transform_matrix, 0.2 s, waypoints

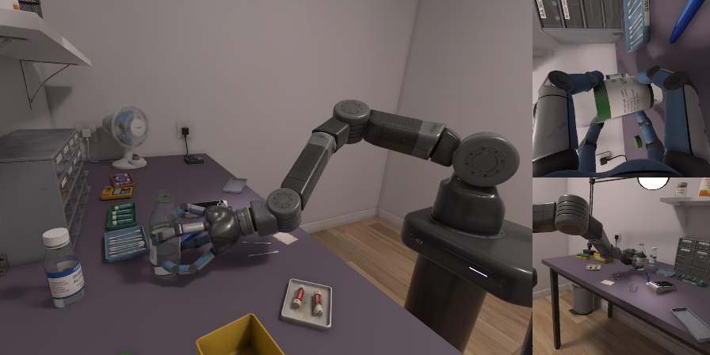R 708 -217 70, 92 -30 -27, 4 73 -68, 70, tips 0 -44 146, 43 -2 146, -2 41 146, -41 2 146. Camera 765 281 375, -47 -83 -31, -88 48 5
matrix: -0.396 0.039 0.918 0.708 -0.615 0.731 -0.296 -0.217 -0.682 -0.682 -0.265 0.070; gripper: 0.070; thumb: 0.000 -0.044 0.146; index: 0.043 -0.002 0.146; middle: -0.002 0.041 0.146; ring: -0.041 0.002 0.146

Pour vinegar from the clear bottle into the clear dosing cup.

matrix: -0.446 0.024 0.895 0.698 -0.588 0.746 -0.313 -0.228 -0.675 -0.666 -0.319 0.101; gripper: 0.055; thumb: 0.000 -0.035 0.143; index: 0.028 0.004 0.142; middle: 0.004 0.026 0.142; ring: -0.026 -0.004 0.142
